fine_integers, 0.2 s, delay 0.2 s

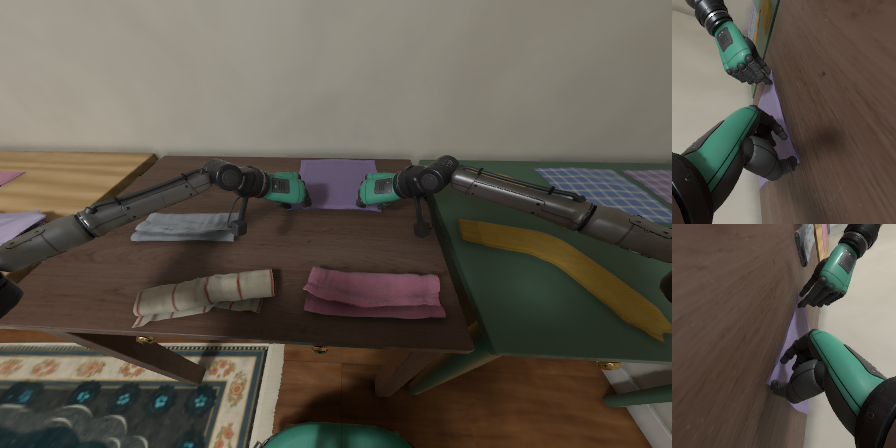R 656 -65 788, 55 -4 -83, 8 100 0, 17, tips 15 25 125, 15 69 126, 7 43 74, -10 40 66, -21 39 60. L 651 140 787, 55 3 -84, -12 99 -4, 17, tips 15 -24 124, 15 -69 125, 7 -44 74, -10 -40 66, -21 -39 60. Base. Head 3 32. Camera 196 5 1192, 69 4 -72, 5 -100 -1
65614,-6495,78761,990,25552,-245,1666,1548,2459,12458,1546,6918,12564,661,4332,7361,-1019,3997,6620,-2103,3942,5968,65077,14049,78742,-1621,25587,-14,1746,1520,-2391,12414,1534,-6923,12523,655,-4351,7372,-995,-4015,6582,-2148,-3908,5959,0,0,0,518,5575

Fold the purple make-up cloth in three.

65620,-6487,78368,987,25553,-246,1684,1541,2444,12460,1535,6891,12562,658,4340,7380,-1025,3985,6611,-2144,3953,5898,65091,14062,78347,-1620,25593,-18,1647,1520,-2491,12414,1521,-6979,12520,649,-4366,7352,-1000,-4013,6593,-2123,-3911,5962,-2,-6,-1,517,5575
